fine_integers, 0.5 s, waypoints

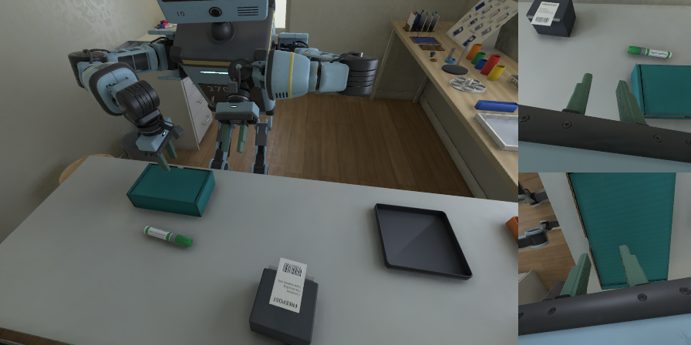R 561 -75 878, -7 3 -100, 100 0 -7, 42. L 550 125 945, 79 0 -61, -13 -98 -17, 35. Base. Camera 1034 291 1359, -69 -13 -71, -17 99 -2
56085,-7491,87825,-21703,-21765,396,4169,55043,12500,94500,-27265,2940,-13350,3532,0,0,0

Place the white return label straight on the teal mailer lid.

61892,-10285,92117,-21189,-21524,-4361,31,59999,17679,94474,-25112,7876,-12374,3532,2,0,-3
